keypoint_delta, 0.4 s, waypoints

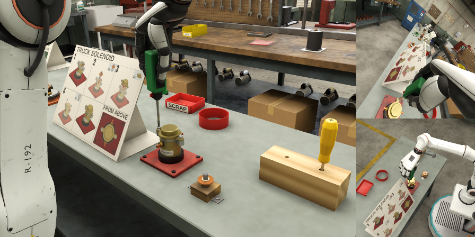R -71 241 826, -1 100 1, -57 -2 82, 36, tips 22 38 176, 29 95 178, 6 95 178, -18 90 173, -39 93 155. Base. Camera 499, -2 42 91, 100 4 0

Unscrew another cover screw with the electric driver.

R511472491491500511508501487t502529491i500481494m501488496l500500500 B500500500
